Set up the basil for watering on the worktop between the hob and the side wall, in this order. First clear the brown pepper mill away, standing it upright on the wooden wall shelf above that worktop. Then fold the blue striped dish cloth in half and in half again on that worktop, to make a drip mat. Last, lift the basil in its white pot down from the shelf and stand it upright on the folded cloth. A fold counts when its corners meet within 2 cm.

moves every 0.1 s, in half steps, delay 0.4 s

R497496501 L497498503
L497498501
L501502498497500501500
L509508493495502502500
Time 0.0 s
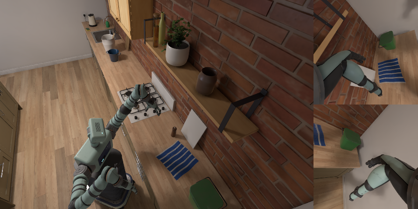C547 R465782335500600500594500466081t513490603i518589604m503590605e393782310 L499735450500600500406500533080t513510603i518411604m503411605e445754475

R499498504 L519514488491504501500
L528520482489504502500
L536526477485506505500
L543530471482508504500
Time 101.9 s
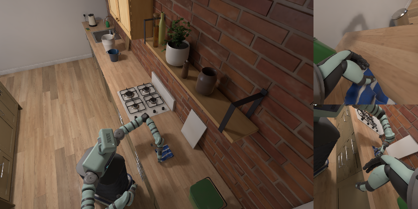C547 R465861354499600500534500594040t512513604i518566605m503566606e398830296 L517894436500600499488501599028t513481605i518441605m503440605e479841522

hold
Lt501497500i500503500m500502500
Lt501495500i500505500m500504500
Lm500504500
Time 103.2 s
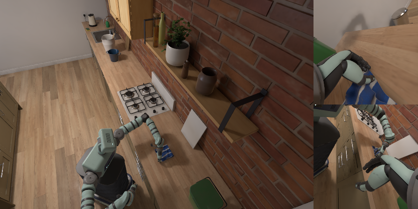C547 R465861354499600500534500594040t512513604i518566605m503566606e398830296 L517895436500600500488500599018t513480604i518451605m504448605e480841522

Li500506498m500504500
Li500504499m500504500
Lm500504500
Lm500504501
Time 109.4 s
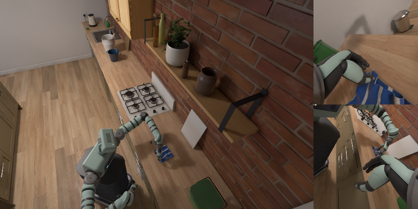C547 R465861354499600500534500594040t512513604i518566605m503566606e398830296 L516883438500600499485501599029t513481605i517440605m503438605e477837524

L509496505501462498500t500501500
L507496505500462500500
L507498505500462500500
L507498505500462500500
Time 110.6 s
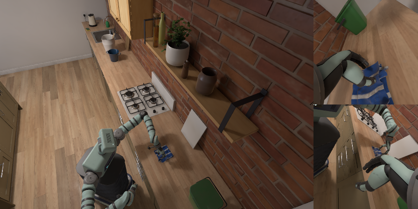C547 R465861354499600500534500594040t512513604i518566605m503566606e398830296 L522881440500600499418500557037t513486604i517436605m503436605e476831524

L507498505500462500500i500499500m500499500
L508498503500462500500
L508498503501462498500
L507498505501464498500
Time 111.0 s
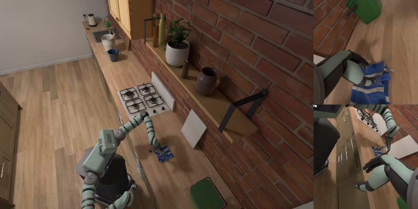C547 R465861354499600500534500594040t512513604i518566605m503566606e398831296 L524881441501600500405501531038t513486604i517436605m503436605e478829520

L507496505500464500500
L507496505500466500500
L505498504500472500500
L503498503500480500500
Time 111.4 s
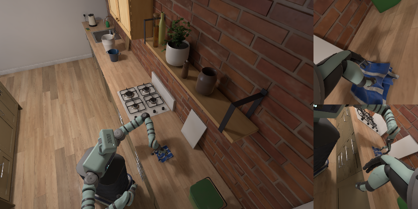C547 R465861354499600500534500594040t512513604i518566605m503566606e398831296 L526881442501600500400501502039t513486604i517435605m503435605e481828515

L501496503500486500500
L499496502501492498500
hold
hold
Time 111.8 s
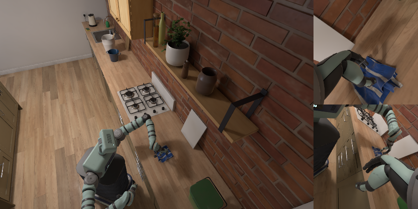C547 R465861354499600500534500594040t512513604i518566605m503566606e398831296 L528881443501600500403501477039t513486604i518435605m503435605e484826509

hold
L497500497500506500500t500501500i500499500m500499500
L496502492501510498500t500503500i500497500m500497500
L496502488499516496500
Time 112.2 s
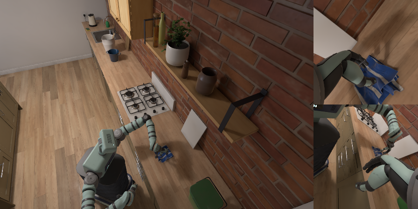C547 R465861354499600500534500594040t512513604i518566605m503566606e398831296 L529881443501600500404501471039t513486604i518435605m503435605e484825508

L494504481499524496500t500503500
L493506478499530496500t500503500i500497500m500497500
L492508476500532494500m500498500
L492508474498534493500t500504500i500496500m500496500
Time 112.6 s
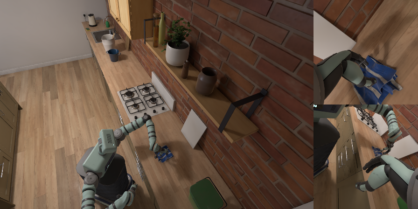C547 R465861354499600500534500594040t512513604i518566605m503566606e398831296 L528882442502600500403502474041t513487604i518434605m503434605e484826508

L492510474498534493500t500502500i500498500m500498500
L492508476500532494500t500505500i500496500m500496500
L493508478500530494500t500502500i500498500m500498500
L493512483499524496500t500504500i500496500m500496500
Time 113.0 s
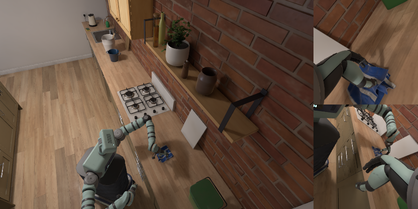C547 R465861354499600500534500594040t512513604i518566605m503566606e398831296 L527884437506600500400506495047t512490604i518430605m503430605e485829509

L496516488499516497500
L498520495e505508493
L498524499498502499500
L497514501
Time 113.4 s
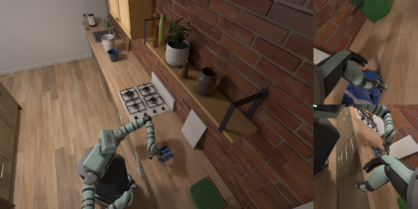C547 R465861354499600500534500594040t512513604i518566605m503566606e398831296 L526886431511599498403511520055t512494604i518427605m503427605e485832510

L497504501500500500500
hold
hold
L496500499
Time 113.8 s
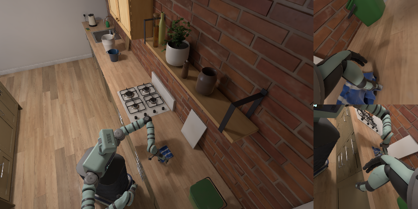C547 R465861354499600500534500594040t512513604i518566605m503566606e398830296 L526892430512599496405512527059t512496604i518424605m503424605e486835510

L496504499
L497504501
hold
hold
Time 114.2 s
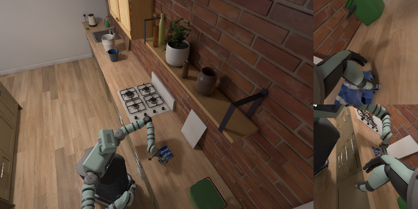C547 R465861354499600500534500594040t512513604i518566605m503566606e398830296 L526892430512599496405512527059t512496604i518424605m503424605e486835510

hold
L497498501
L497502501
L500506500
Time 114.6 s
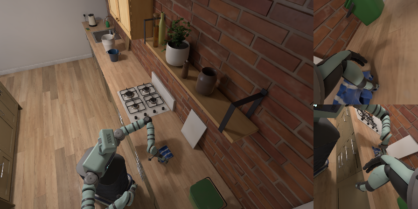C547 R465861354499600500534500594040t512513604i518566605m503566606e398830296 L526893429512599496405512527059t512496604i518424605m503424605e486836510

L500506500
hold
Lt501500500
hold
Lt502501500
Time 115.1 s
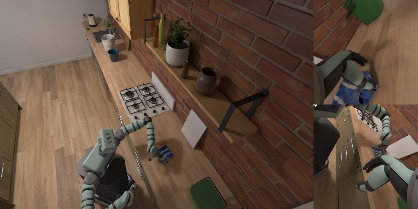C547 R465861354499600500534500594040t512513604i518566605m503566606e398830296 L526894429511599496405512527060t512497604i518424605m503424605e486836510

hold
L500504500
L504504495t502500501
L507502492
L510502491t503499501
L510502491499500496500t504497501
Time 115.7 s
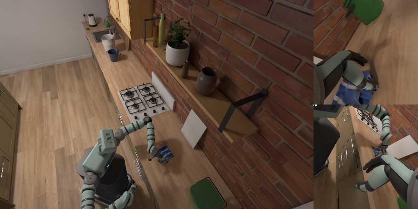C547 R465861354499600500533500594040t512513604i518566605m503566606e398831296 L526894429511599497404511527060t512497604i518424605m503424605e486836509

L512502491t504496501
L512502496t504495501
L513500500t503494501
L510500501
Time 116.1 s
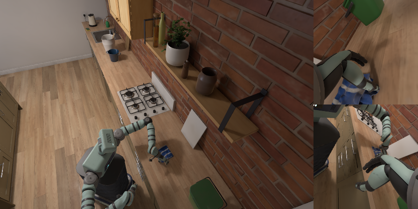C547 R465861354499600500534500594040t512513604i518566605m503566606e398831296 L528894427511599497404511527064t511501604i518424605m503424605e487836508

Lt500494500
L500502500
hold
Lt499497500
